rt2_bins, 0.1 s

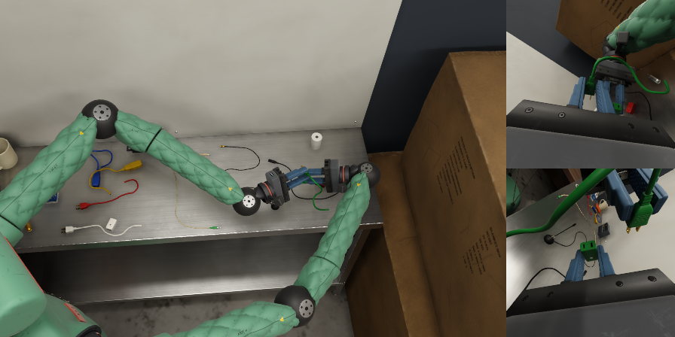R 932 -301 144, -43 87 -24, 15 33 93, 24. L 893 -314 227, 87 -49 4, -16 -35 -92, 20. Camera 71 -615 1624, 46 27 -85, 53 -85 2

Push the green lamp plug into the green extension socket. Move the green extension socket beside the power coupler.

0 128 127 128 128 128 128 255 128 128 128 128 128 128 254
